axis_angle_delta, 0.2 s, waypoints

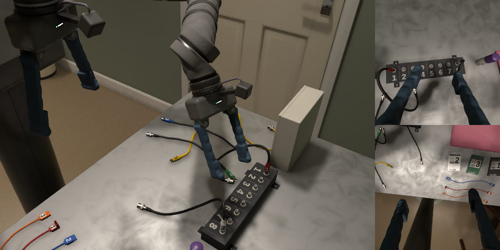R 400 -115 339, 0 0 -100, 16 -99 0, 124. L 631 73 148, 46 -19 -87, -38 -92 0, 64. Camera 803 -422 660, -38 68 -62, 87 49 0

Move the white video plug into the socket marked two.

right position: 0.0 0.0 0.0; rotation: 0.90 -0.43 0.01 0.1
left position: -0.3 -6.1 -1.2; rotation: -0.01 0.02 -1.00 1.0
